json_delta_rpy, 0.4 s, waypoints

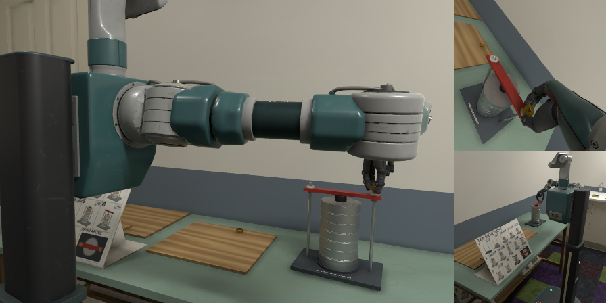R 539 -448 250, 1 0 -100, 84 54 1, 21, tips 16 28 125, 24 63 126, 6 64 126, -10 40 66, -22 39 60. Base. Camera -368 -553 416, 84 53 -10, 53 -85 2

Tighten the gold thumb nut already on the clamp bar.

{"arm": {"position": {"x": -0.5, "y": 0.4, "z": -1.4}, "rotation": {"roll": -0.4, "pitch": -0.2, "yaw": 39.2}, "grip": 0.04, "thumb": {"thumb_x": -0.4, "thumb_y": 16.3, "thumb_z": -4.5}, "index": {"index_x": -0.8, "index_y": -6.3, "index_z": -1.6}, "middle": {"middle_x": 0.0, "middle_y": -7.5, "middle_z": -2.8}, "ring": {"ring_x": 0.0, "ring_y": 0.0, "ring_z": -3.0}, "little": {"little_x": 1.0, "little_y": 0.0, "little_z": -3.0}}, "base": {"forward": 0.0, "left": 0.2, "turn_left": 0.0}}
